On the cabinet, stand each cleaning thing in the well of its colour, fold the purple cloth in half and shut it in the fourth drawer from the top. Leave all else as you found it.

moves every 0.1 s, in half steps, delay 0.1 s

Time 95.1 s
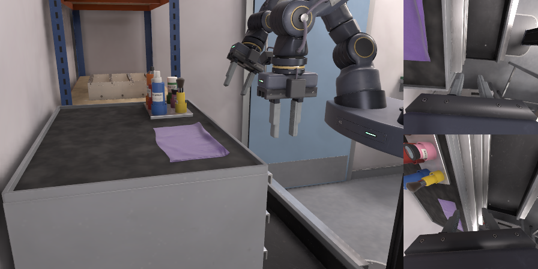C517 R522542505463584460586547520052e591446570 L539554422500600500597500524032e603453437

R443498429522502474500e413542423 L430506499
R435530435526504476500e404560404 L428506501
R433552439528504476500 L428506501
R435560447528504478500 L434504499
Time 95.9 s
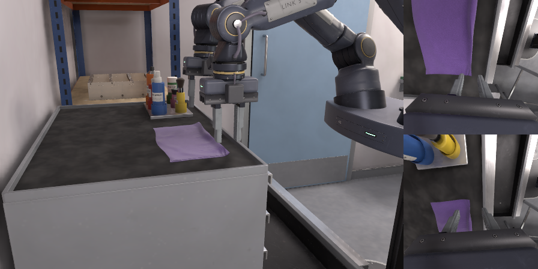C517 R496554478496600495597505525052e558480526 L509557422500600500597500524032e582476438

R484514488506500496500 L488500502
R492508494504502498500 L494500502
L498500502
hold
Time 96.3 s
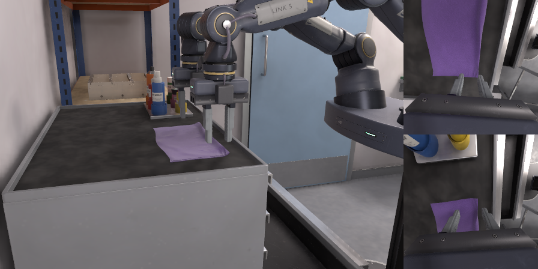C517 R493557475500600500597500524052e556487521 L506557422500600500597500524032e581478438

hold
R502498502
R502498502500500500480
R506506510 L508506502
R514518520 L518518506
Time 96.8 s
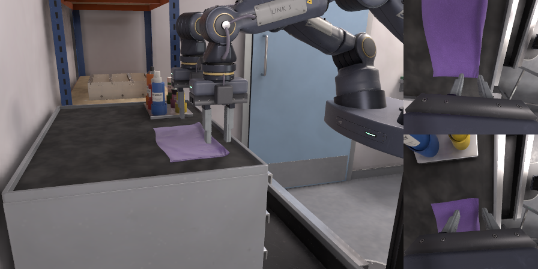C517 R492557475500600500597500524052e556488520 L506557422500600500597500524032e581479438

R516524524 L520526508
R514526520 L516526508
R508522512 L508522504
R504518504 L504516502
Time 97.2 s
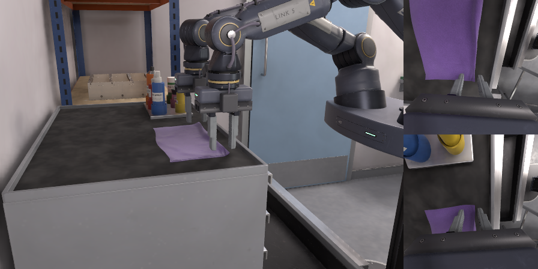C517 R495562479500600500597500524032e556484524 L509562423500600500597500524032e582477438

R502510500 L504510500
R502506500
L502504500
L502504500
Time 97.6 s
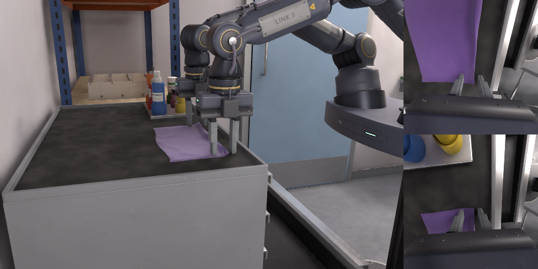C517 R495564479500600500597500524032e556485525 L509564423500600500597500524032e581477438

hold
hold
R504504502500500500492 L502504500500500500492
hold
hold
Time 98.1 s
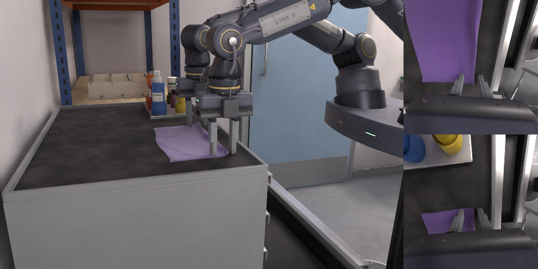C517 R495564479499600500597501524032e556485525 L509564423499600500597501524031e581477438

L504504500500500498492
R504504500500500498492
L506504500500500498493
R504504502500500498493
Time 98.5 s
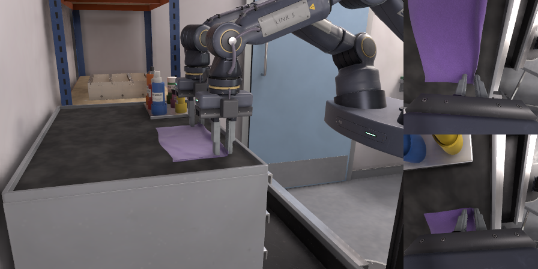C517 R495564479499600500597501524017e556485525 L509564423499600500597501524012e581477438

L504504500500500498495
R504504500500500500496
L502504500500500500497
R502504502500500500497
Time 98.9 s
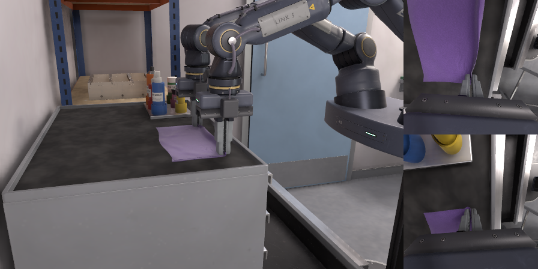C517 R495564479499600500597501524004e556484525 L509564423500600500597500524002e581478438

hold
hold
hold
R506482502 L506482502
R512458502502498498500 L512458504
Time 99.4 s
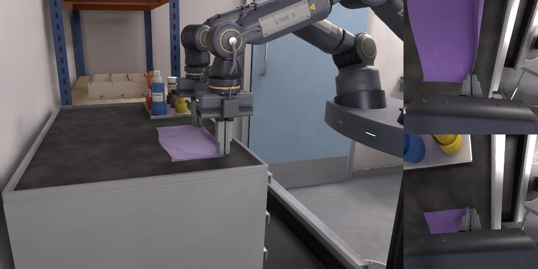C517 R495564479499600500597501524002e556484525 L509564423500600500597500524002e581477438

R524436502 L522436508502500498500
R538430507500500496500 L538428513502500496500
R556428515500500492500 L556428517502500494500e536446513
R574432519502500488500 L572432521502500490500
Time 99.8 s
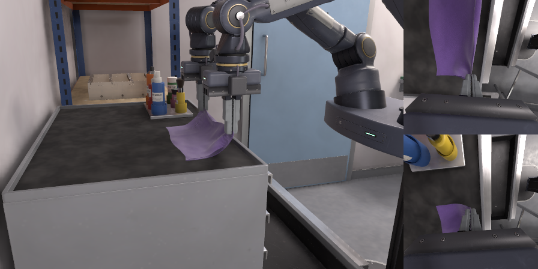C517 R502550481502600500597498524002e561474529 L516549426502600501597498524002e589466440

R582434523504500488500e531444535 L582436523502500488500
R586440523504500488500 L586440523502500486500
R590454526504500486500 L592454524502500484500
R596474526504500484500 L596474526504500484500
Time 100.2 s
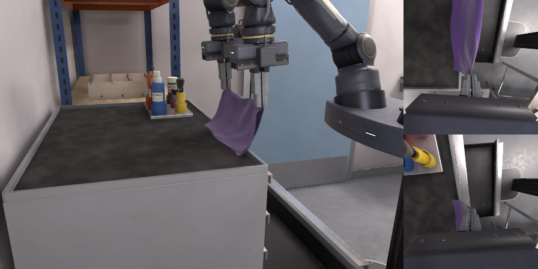C517 R518538485510600503597490524002e567464535 L531538430510600503597490524002e598456441

R594508526504500484500 L594508526504500486500
R588540524502500486500 L588538524502500486500
R576562519502500488500 L576562521502500486500
R568574517502500488500e492506510 L568574517502500488500
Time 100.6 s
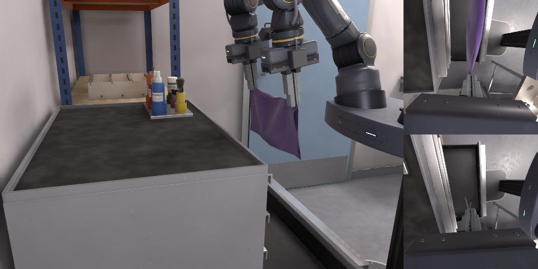C517 R537542490520598505595480524002e573456541 L551542435520598505595480524002e608449441

R564580517502500490500e486514506 L564580515502500490500
R562582517502500490500e484516500 L562580515504500492500e482512506
R560582515502500490500e480520492 L560582515504500492500
R556584513502502492500e474526488 L556584513502500492500
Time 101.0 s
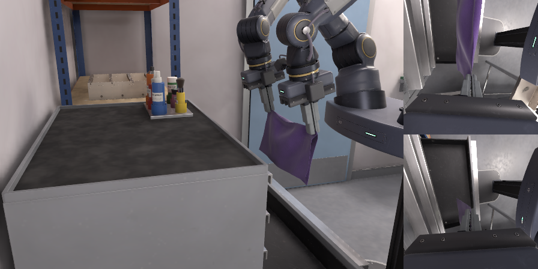C517 R551561494528596507593471524002e570459542 L565561439527596507593472523002e605451441

R550590513502500492500 L550590513502500492500
R542592511502500492500 L542592511502500492500
R536596509502500494500 L536596509500500494500
R528594506500500496500 L528594506500500496500
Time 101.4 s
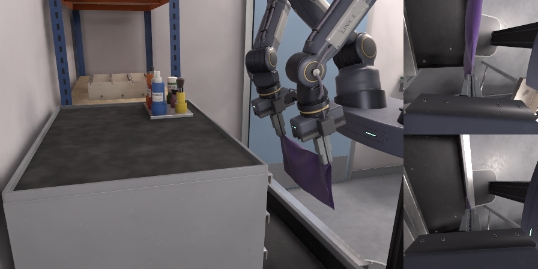C517 R559578496533594509591466523002e566464538 L573578441533594508591466523002e598456441

R522598506500500496500 L524598506502500496500
R516600504e460572473 L516598504502500496500
R512598502500500498500 L510598502
R510598502500500498500 L510598502500500498500e448584501
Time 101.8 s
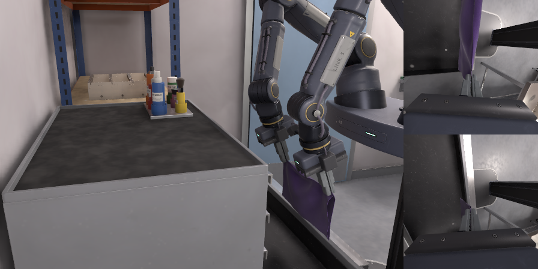C517 R563602497536593509590463522002e556481531 L577602442536593509590463522002e583474440

R508596504500500498500 L510596502
R508586502500500498500 L508586502500500498500
R506566502 L506566502
R504540500 L504540502
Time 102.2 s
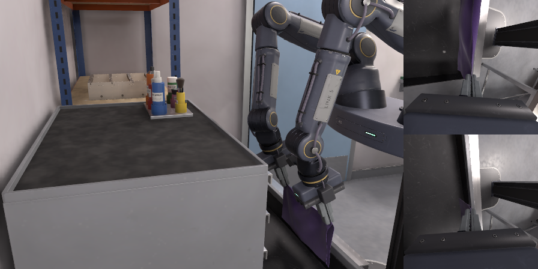C517 R565621497538592510589461522002e551496525 L579621442538592509589461522002e575490440

R502520500 L502520502
R502510502500500500500 L502510502
R502504502 L502504500
hold
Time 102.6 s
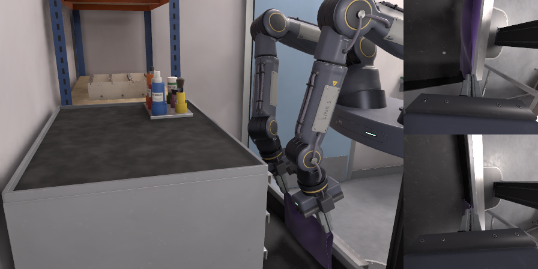C517 R565624497538592509589461522002e551499525 L579624442537592509590461522002e574493440

hold
hold
hold
hold
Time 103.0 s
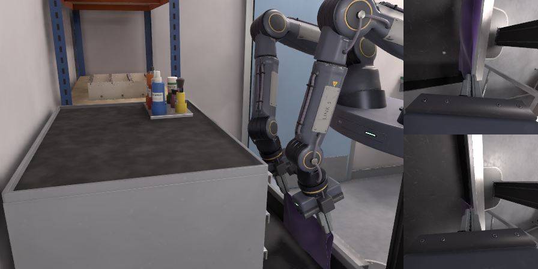C517 R565624497538592509589461522002e551499525 L579624442537592509590462522002e574493439

hold
R504522500 L502522502
R504546500 L502546500
R492562498498500504500e492556492 L492560498500500504500
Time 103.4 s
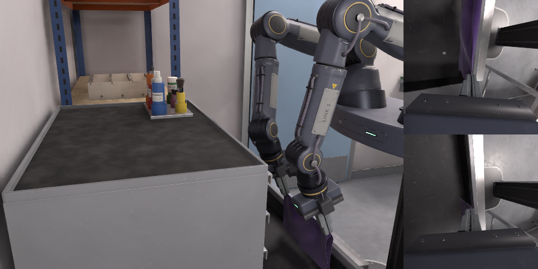C517 R566627497538592510589461522002e551500524 L579627442537592509590462522002e574495439

R476560496498500512500e496548490 L478560494498500510500
R462556491496500518500 L462558491496500516500
R452552487496500520500 L452552489494500520500
R448548487494500520500 L448548487494500522500
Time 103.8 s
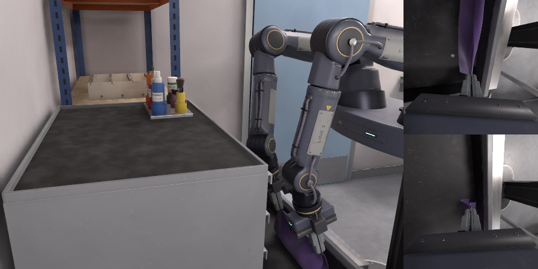C517 R559640496530595508592469523002e550511521 L573640441530595507592469523002e571506439

R446548487494500522500 L448550485496500522500
R446550487494500524500 L446550485496500522500
R448548485496500522500 L446548487496500522500
R448546487496500522500 L448546487494500522500
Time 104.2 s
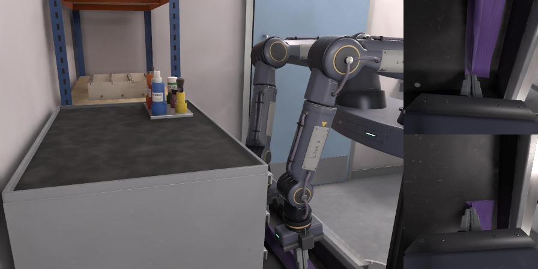C517 R548650493515599504596485524002e551518517 L562650438515599504596484524002e571515438

R450542489494500520500 L452542489494500522500
R464532491496500516500 L464532491496500516500
R478520496498500512500 L478518496498500512500
R488510496 L488508498
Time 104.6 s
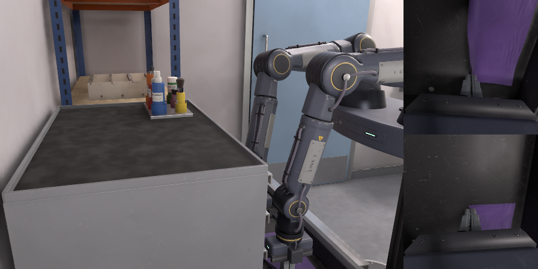C517 R538659490502600501597498524002e553527513 L552659435502600500597498524002e571524439

R494504500498500504500 L494504500
L498500500500500502500
hold
hold
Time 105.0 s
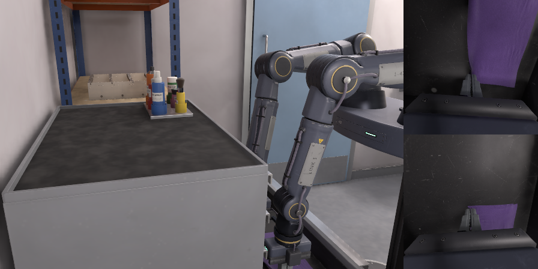C517 R537660490500600500597500524002e554528512 L551660435500600500597500524002e571525439

R502498500
R502498500500500500530 L502500500500500500530
hold
hold
hold
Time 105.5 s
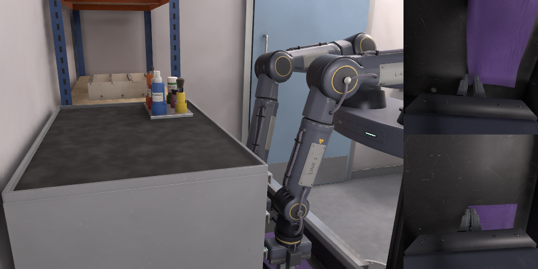C517 R537660490500600500597500524003e554527512 L551660435500600501597500524019e571525438

hold
hold
hold
hold
R506472502 L504472502
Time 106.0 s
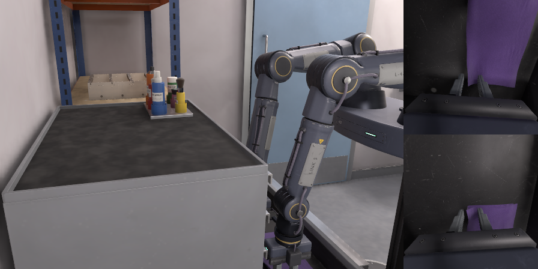C517 R537660490500600500597500524032e554527512 L551660435500600501597500524032e571525438

R512442506 L512442500
R524422522 L524420492
R539420543 L538412485
R549420561 L546404477
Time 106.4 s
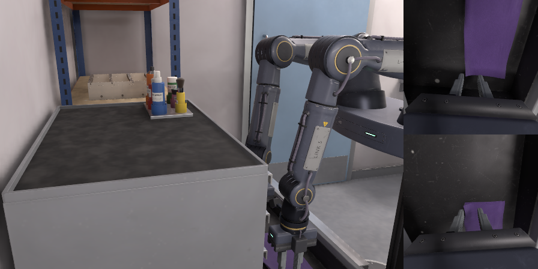C517 R541648493500600500597500524032e554516512 L555647434500600500597500524032e571515437

R551428567 L550406473
R555440579 L553406471
R558456589 L555406471
R556476595 L552412473
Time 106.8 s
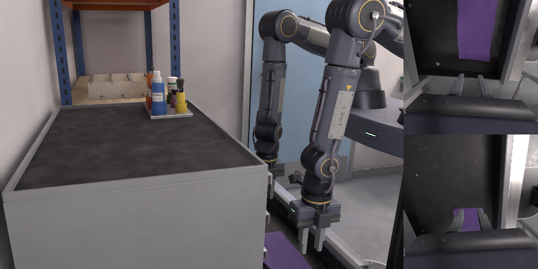C517 R552634509500600499597501524032e556498513 L565627428499600500597500524032e576494431

R554490597e498496506 L546418475
R554498601e494512504 L536436481
R556500599e488522512 L526456486
R554500601e484530520 L514478494
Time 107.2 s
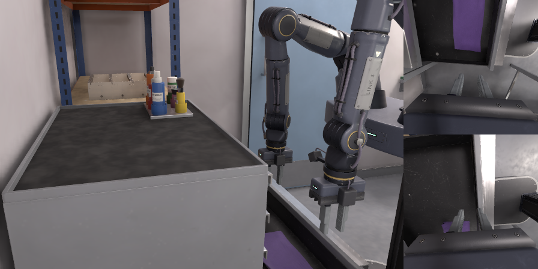C517 R563632529500600499597500524032e555496515 L574612424499600501597500524032e585477426

R554500601
R554500603
R554502603
R550508597e475556546
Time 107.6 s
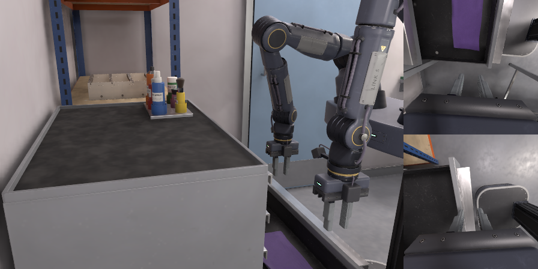C517 R576632553500600499597500524032e550506524 L575610423500600500597500524032e587474426

R546518589
R527538556
R506556524
R496554506
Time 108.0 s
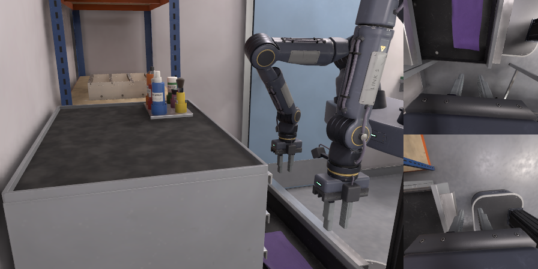C517 R581639566500600499597500524032e547520532 L575610423500600500597500524032e587474426

R494538500e502534496
R496522498 L502498500
R498512498
hold
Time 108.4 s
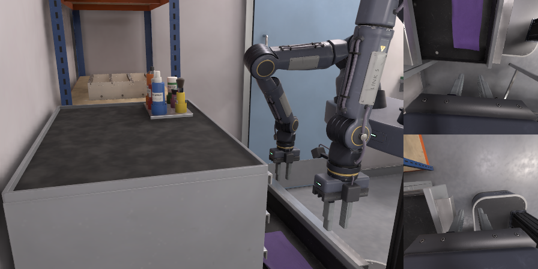C517 R580645566500600500597500524032e547525532 L575610423500600500597500524032e587474426

hold
hold
R478500496498498506500
R452502489496498514500
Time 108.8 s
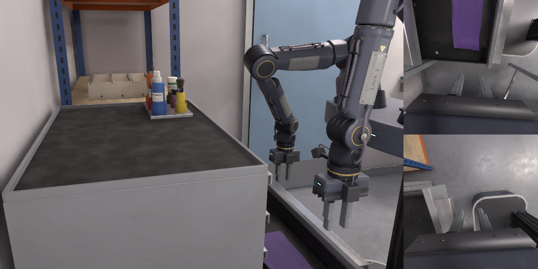C517 R580646566500600500597500524032e547525532 L575610423500600500597500524032e587474426

R424506483494496524500e502498490
R400508476491492534500e504506482
R384508474489488538500e502506490
R390506476487488536500e500510504
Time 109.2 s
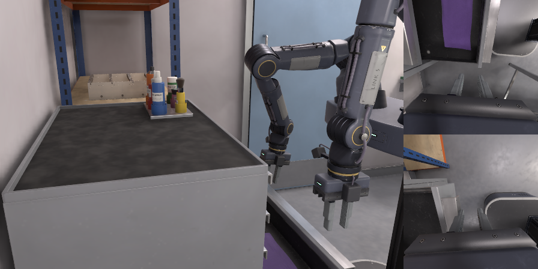C517 R561647561479598493593522529031e547525530 L575610423500600500597500524032e587474426

R394506476487490536500e500514506
R398504476487490536500e500518506
R402504478487490534500e500522512
R406504478487490534500e500526520
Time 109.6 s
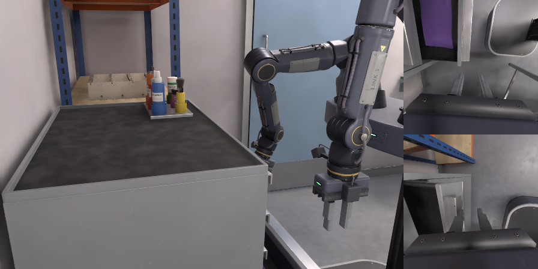C517 R542648557460590484584544532031e547528532 L575610423500600500597500524032e587474426

R408504478485490534500e502534524
R412502480485488534500e502536526
R416502481485488534500e504540526
R422502483487492530500e504536528
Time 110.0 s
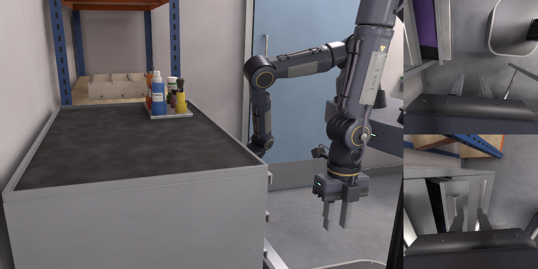C517 R523650552442576471568565533031e547534536 L575610423500600500597500524032e587474426

R432500485490494524500e504526524
R446498487492498516500e504520512
R462498491494500510500
R470498493
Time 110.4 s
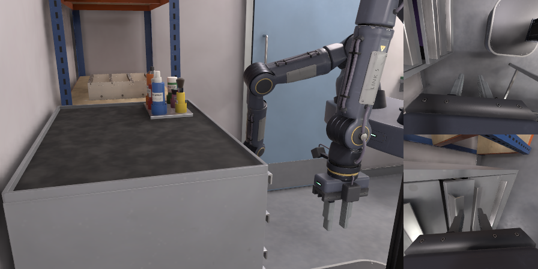C517 R509650549432563463556577530031e548541541 L575610423500600500597500524032e587474426

R482498496500500504500
R496500498500500502500
hold
hold
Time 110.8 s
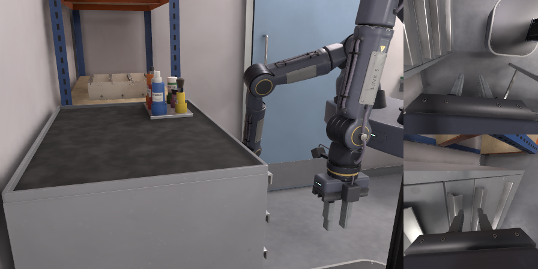C517 R507650548431562463554579530032e548541541 L575610423500600500597500524032e587474426

hold
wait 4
R520490504
R540482509
R558472513e496484498
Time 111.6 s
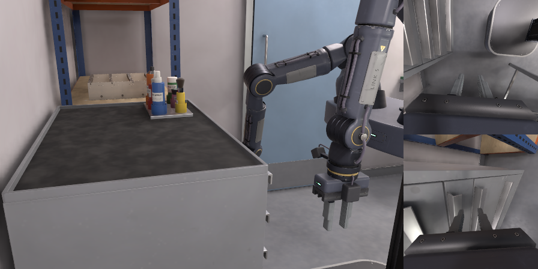C517 R508650549431562463555578530032e548541541 L575610423500600500597500524032e587474426

R570466517e496484500
R568468517e498490502
R560472515
R546478511
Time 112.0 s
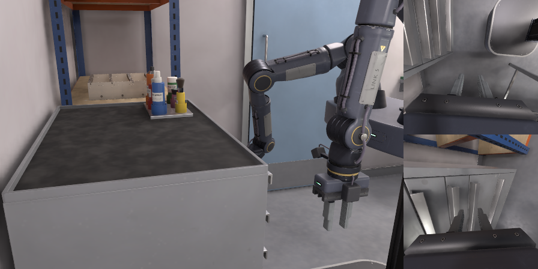C517 R522644552431562463555578530032e547538541 L575610423500600500597500524032e587474426

R532484509
R518492504
hold
hold
